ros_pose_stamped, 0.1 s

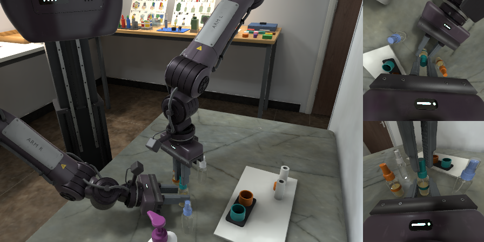R 395 163 37, 22 94 -26, 97 -23 1, 27. L 395 160 96, 0 0 -100, -98 -21 0, 16. Base. Camera 898 -110 573, -77 42 -47, 48 88 -1
right_pose: {position: {x: 0.3949, y: 0.1634, z: 0.0370}, orientation: {x: -0.621, y: -0.495, z: -0.477, w: 0.376}}
right_gripper: {position: 0.0266}
left_pose: {position: {x: 0.3953, y: 0.1598, z: 0.0964}, orientation: {x: -0.778, y: 0.628, z: -0.001, w: 0.002}}
left_gripper: {position: 0.0162}
base: {forward: 0.0000, left: 0.0000, turn_left: 0.000}

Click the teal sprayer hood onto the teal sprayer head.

right_pose: {position: {x: 0.3945, y: 0.1626, z: 0.0351}, orientation: {x: -0.622, y: -0.495, z: -0.477, w: 0.376}}
right_gripper: {position: 0.0476}
left_pose: {position: {x: 0.3958, y: 0.1597, z: 0.0978}, orientation: {x: -0.778, y: 0.628, z: -0.001, w: 0.001}}
left_gripper: {position: 0.0302}
base: {forward: 0.0000, left: 0.0001, turn_left: 0.000}
